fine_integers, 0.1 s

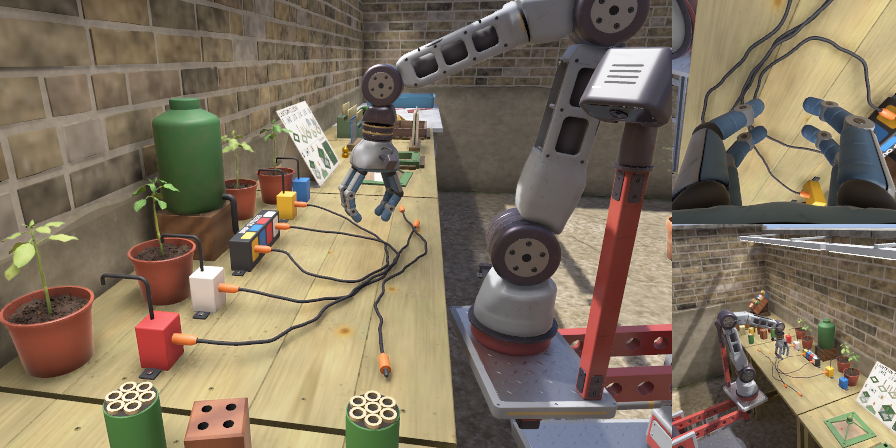R 616 -58 109, 9 -1 -100, 95 30 9, 42, tips 18 -29 146, 18 29 146, -18 29 147, -18 -29 146. Base. Camera 686 881 409, 0 -95 -33, -100 1 -1
61606,-5765,10945,18081,24671,695,4224,1836,-2913,14643,1842,2911,14645,-1842,2922,14654,-1842,-2947,14647,0,0,0

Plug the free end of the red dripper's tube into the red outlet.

60198,-8026,10942,19809,25134,-454,4263,1836,-2966,14630,1842,2903,14651,-1842,2915,14660,-1842,-2907,14619,3,-14,0
